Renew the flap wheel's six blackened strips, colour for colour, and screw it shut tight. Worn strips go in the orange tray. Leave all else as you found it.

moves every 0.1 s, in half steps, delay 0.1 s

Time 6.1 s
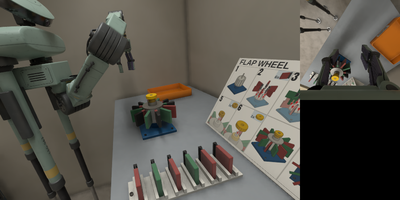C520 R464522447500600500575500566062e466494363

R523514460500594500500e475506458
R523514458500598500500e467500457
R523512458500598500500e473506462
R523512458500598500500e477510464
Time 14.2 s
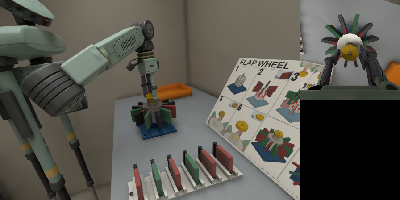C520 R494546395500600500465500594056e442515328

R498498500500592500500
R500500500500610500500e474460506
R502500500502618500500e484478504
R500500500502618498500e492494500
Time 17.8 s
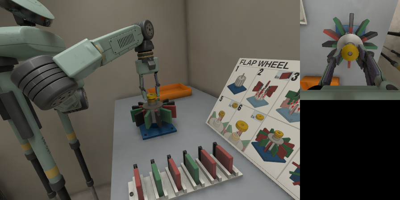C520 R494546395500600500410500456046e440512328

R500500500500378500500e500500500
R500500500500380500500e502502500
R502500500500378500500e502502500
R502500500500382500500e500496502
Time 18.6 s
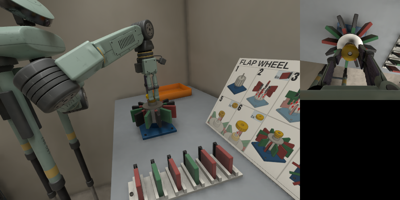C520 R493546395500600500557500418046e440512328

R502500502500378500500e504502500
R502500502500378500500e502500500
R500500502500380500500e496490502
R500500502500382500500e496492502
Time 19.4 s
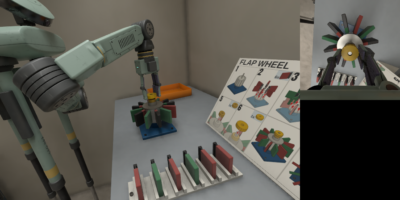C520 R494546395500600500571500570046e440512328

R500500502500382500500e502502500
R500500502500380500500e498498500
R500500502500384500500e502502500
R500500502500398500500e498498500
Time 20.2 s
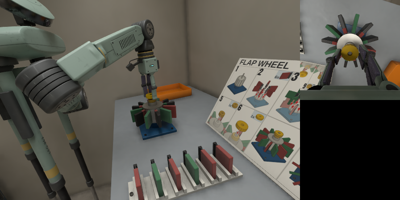C520 R494546395500600500457500590056e441513328

R500500500500506500500
R500500500500532500500
R500500500500562500500
R498500500500590500500
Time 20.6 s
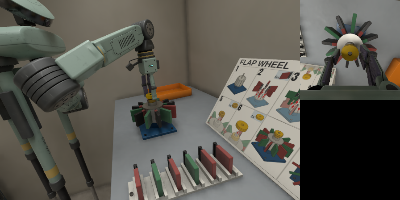C520 R494546395500600500478500597056e439510328

R498500500500610500500e480468506
R500498500500616500500e494490502
R502500500500618500500e502506498
R500500500500620500500e500502500
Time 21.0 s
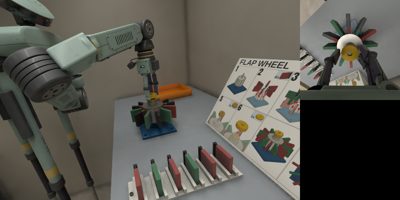C520 R494546395500600500555500583056e437507329

R500500500500620500500e498498500
R500500500500622500500e500500498
R500500500500620498500e498498500
R500500500500622498500e498500500
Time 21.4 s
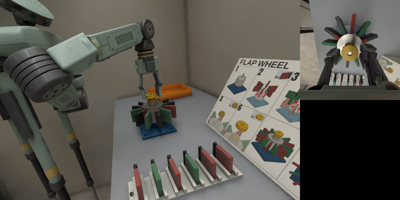C520 R494546395500600500599500513056e437506329

R500500500500622500500e500504498
R500500500502620500500e504506498
R500500500500618500500e498498500
R500500500500620500500e496494502
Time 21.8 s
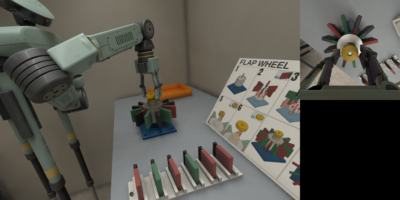C520 R494546395500600500573500432056e437507329

R500500500500618500500e500500500
R500500500500620500500e506508498
R500500500500620500500e502502500
R500500500500620500500e496496500
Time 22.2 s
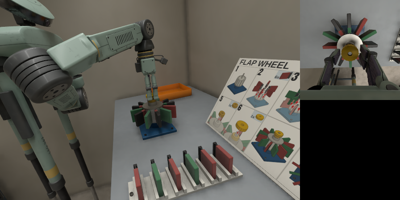C520 R494546395500600500497500400056e437507329

R500500500500620500500e500500500
R500500500500618500500e506508498
R500500500500620500500e502502500
R500500500500620500500e496496500
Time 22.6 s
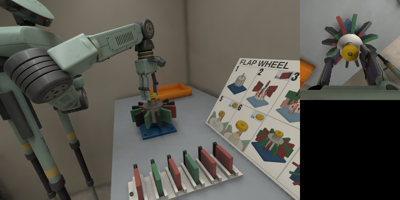C520 R494546395500600500422500437056e437507329

R500500500500618500500e500502500
R500500500500600500500e498496502
R500500500500582500480e496494502
R500500500500548500500
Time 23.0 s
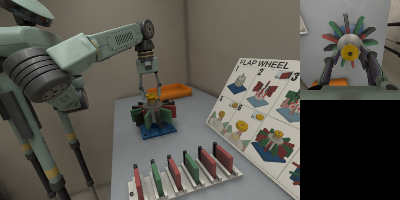C520 R494546395500600500400500507056e436506329

hold
R500500500500502500500
hold
hold
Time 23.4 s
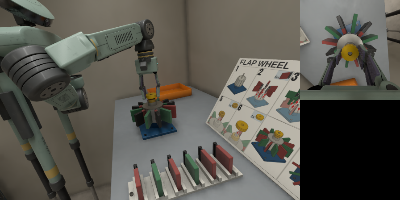C520 R494546395500600500401500514046e436506329

hold
hold
hold
hold
R500500500500470500500
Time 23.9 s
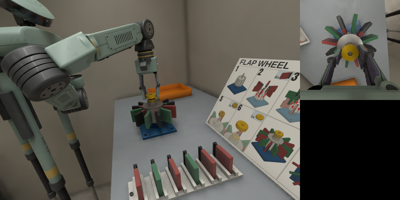C520 R494546395500600500401500514046e436506329

R500500500500436500500
R500500500500406500500e526538494
R500500500500392500500e518526496
R500500500500382500500e506508498
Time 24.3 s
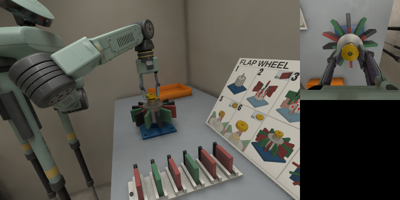C520 R494546395500600500406500465046e440512328

R500500500500380500500e498498500
R500500500500378500500e502502500
R500500500500380500500e502504500
R500500500500382500500e498498500
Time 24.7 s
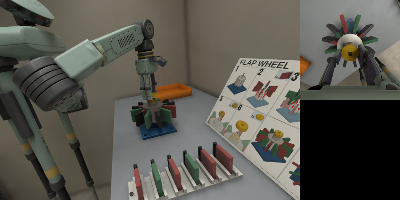C520 R494546395500600500466500406046e440512328

R500500500500382500500e500500500
R500500500500378500500e504504500
R500500500500378500500e500500500
R500500500500380500500e494490502
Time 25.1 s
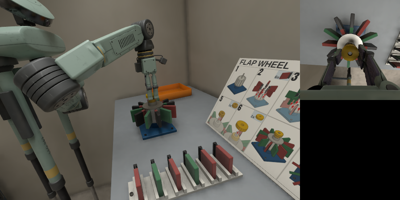C520 R493546395500600500549500413046e440512328

R500500500500380500500e496494500
R500500500500382500500e502502500
R500500502500382500500e500500500
R500500502500380500500e500500500
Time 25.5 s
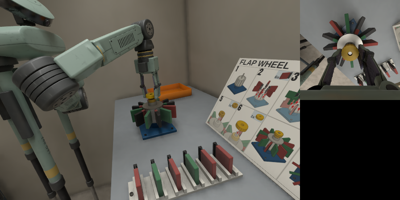C520 R493546395500600500598500480046e440512328

R500500502500380500500e504504500
R500500502500378500500e502502500
R500500502500380500500e498498500
R500500502500378500500e502502500
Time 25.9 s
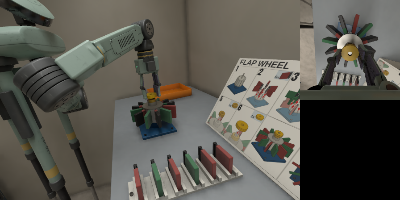C520 R494546395500600500579500562046e440512328

R500500502500382500500e502502500
R500500502500380500500e500500500
R500500502500384500500e502502500
R500500502500396500500e500496502
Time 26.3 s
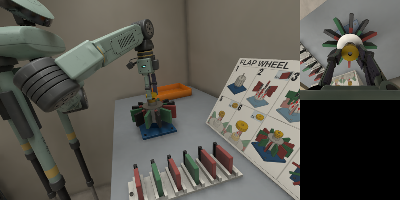C520 R494545395500600500505500600046e440512328

R500500502500416500510
R500500502500450500500e506508500
hold
hold
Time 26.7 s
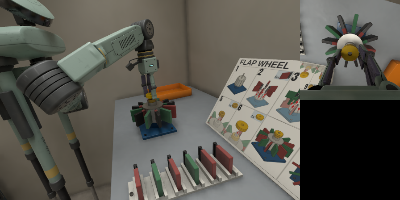C520 R494546395500600500457500590054e441513328

R500500500500506500500
R500500498500532500500
R500500498500562500500
R500500500500592500500
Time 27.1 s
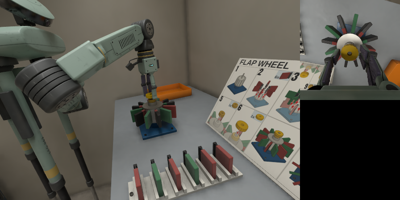C520 R494545395500600500470500595056e439510328

R500500500500610500500e480468506
R500498500500618500500e494490502
R500500500500618500500e498498500
R500500500500620500500e500500500
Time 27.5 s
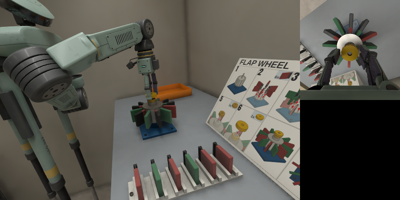C520 R494545395500600500546500589056e437506329

R500500500500622500500e500504498
R500500500502620500500e502506498
R500500500500620500500e498498500
R500500500500620500500e498498500
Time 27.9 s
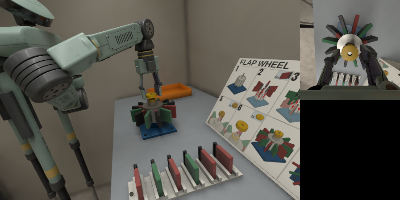C520 R494545395500600500597500523056e437506329

R500500500500622500500e502504498
R500500500500622500500e504508498
R500500500500618500500e498498500
R500500500500618500500e496494502
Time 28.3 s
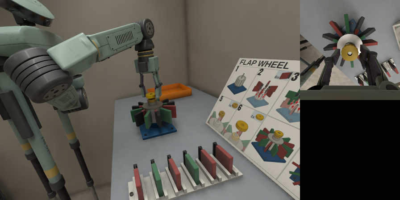C520 R494545395500600500580500440056e437507329

R500500500500618500500e500498500
R500500500500618500500e506508498
R500500500500620500500e502502500
R500500500500622500500e498496502
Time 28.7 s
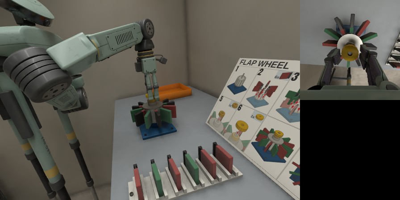C520 R494545395500600500507500400056e437507329

R500500500500618500500e500500500
R500500500500618500500e504508498
R500500500500620500500e502502500
R500500500500620500500e498496502
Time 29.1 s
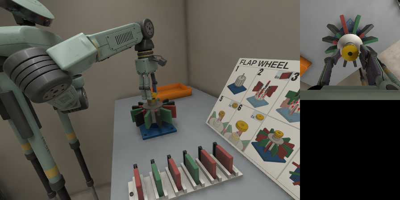C520 R494545395500600500429500429056e437507329

R500500500500618500500e502500502
R500502500500604500500e498496502
R500500500500582500480e498494502
R500500500500548500500
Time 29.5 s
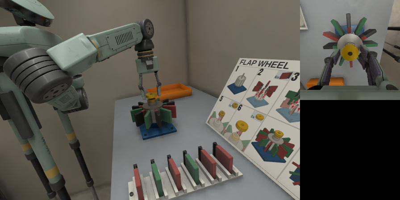C520 R494546395500600500400500500056e436506329

R500500500500518500500
hold
R500500500
R500500500500500500500
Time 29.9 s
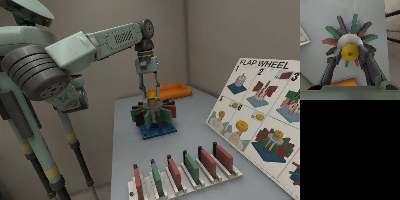C520 R494545395500600500401500514046e436506329

hold
hold
hold
hold
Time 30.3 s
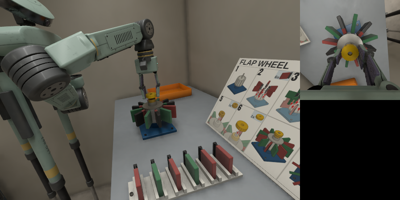C520 R494545395500600500401500514045e436506329

R500500500500470500500
R500500500500436500500
R500500500500406500500e526538494
R500500500500392500500e518528496
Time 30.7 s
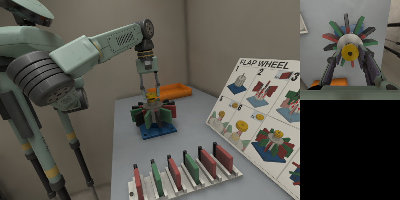C520 R494545395500600500403500474045e439511328

R500500500500382500500e506508500
R500500500500382500500e498496502
R500500500500382500500e502502500
R500500500500380500500e504504500
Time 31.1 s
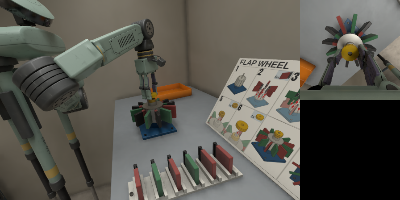C520 R493545395500600500456500410045e440512328

R500500500500380500500e500498500
R502500500500380500500e494490502
R502500500500380500500e498498500
R502500500500382500500e502502500
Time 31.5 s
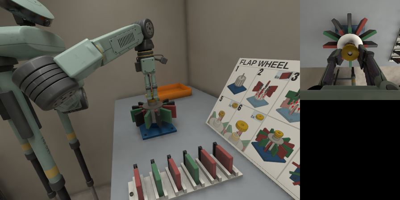C520 R493545395500600500539500408045e440511328

R502500500500380500500e500498500
R502500502500380500500e500500500
R502500502500382500500e504504500
R502500502500380500500e500500500
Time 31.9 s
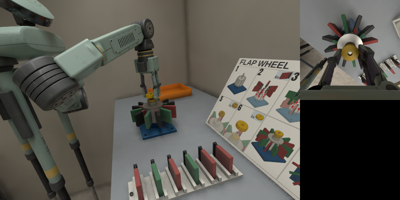C520 R493545395500600500595500470045e440512328

R500500502500380500500e500500500
R500500502500382500500e504506498
R500500502500378500500e502502500
R500500502500380500500e498498500
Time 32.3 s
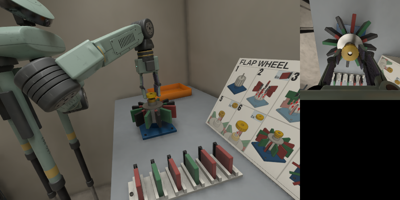C520 R494545395500600500585500553045e441512328

R500500502500382500500e496494500
R500500502500382500500e500498500
R500500502500378500500e498498500
R500500502500382500500e498498500
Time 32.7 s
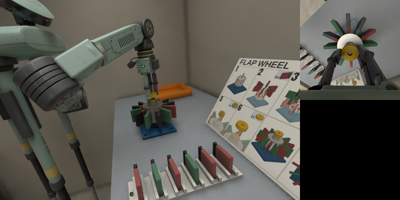C520 R494545395500600500516500599045e440512328

R500500502500396500500e500500500
R500500502500418500510
R500500502500452500500
hold
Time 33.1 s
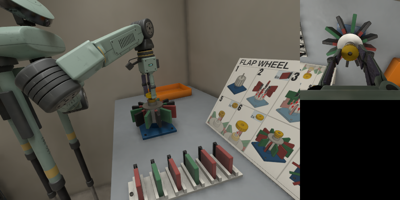C520 R494545395500600500458500591051e442514328

hold
R500500500500506500500
R500500500500532500500e486480502
R500500500500562500500
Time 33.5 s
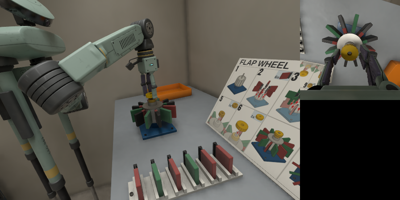C520 R494545396500600500465500594056e441513328

R498498498500590500500
R500500498500608500500e480470504
R500500500500618500500e494492500
R500500500502620500500e498498500
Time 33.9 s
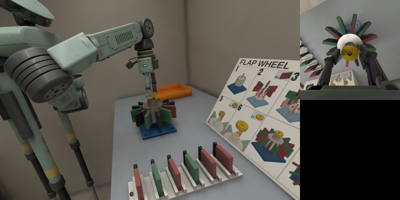C520 R494545395500600500537500593056e437507329

R500500500502618500500e494494500
R500500500500620500500e498498500
R500500500500618500500e506510498
R500500500500620500500e502504500
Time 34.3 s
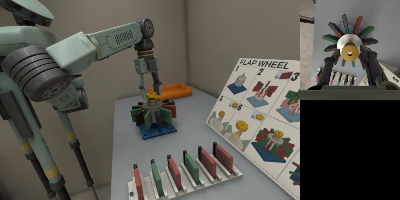C520 R494545395500600500594500533056e437507329

R500500500500620500500e496496500
R500500500500622500500e500498500
R500500500500618500500e506508498
R500500500500620500500e502502500
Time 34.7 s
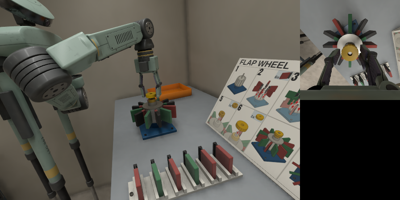C520 R494545395500600500586500449056e437507329

R500500500500618500500e496496500
R500500500500620500500e498498500
R500500500500622500500e500500500
R500500500500618500500e500502500
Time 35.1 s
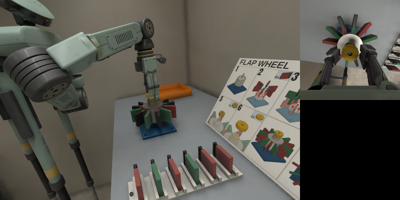C520 R494545395500600500518500402056e437506329

R500500500500620500500e500500500
R500500500500618500500e502504498
R500500500500620500500e500500500
R500500500500618500500e500502500
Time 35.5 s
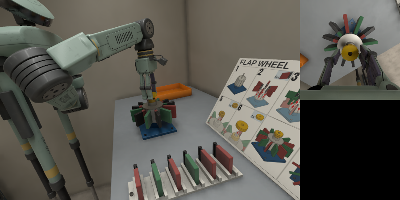C520 R494545395500600500437500422056e437507329

R500500500500620500500e500500500
R500500500500616500500e504504500
R500500500500602500500e498496502
R500500500500582500481e498494502
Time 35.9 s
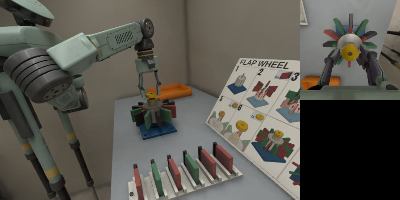C520 R494545395500600500400500492056e437507329

R500500500500550500500
R500500500500518500500
hold
hold
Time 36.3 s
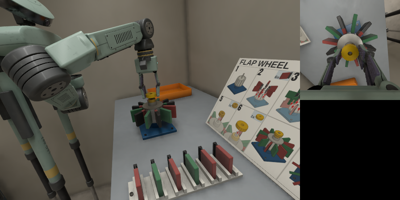C520 R494545395500600500401500514046e436505329

hold
hold
hold
R500500500500468500500
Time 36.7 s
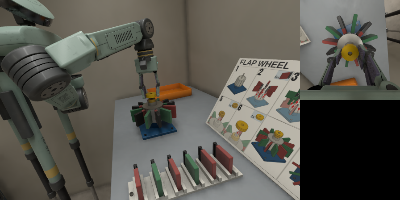C520 R494545395500600500401500514046e436506329

R500500500500436500500
R500500500500406500500e526540494
R500500500500390500500e520528498
R500500500500384500500e506508500
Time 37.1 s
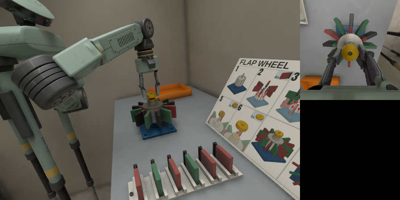C520 R494545395500600500410500455046e440512328

R500500500500380500500e498496500
R500500500500380500500e496492502
R500500500500378500500e498498500
R500500500500380500500e500498502
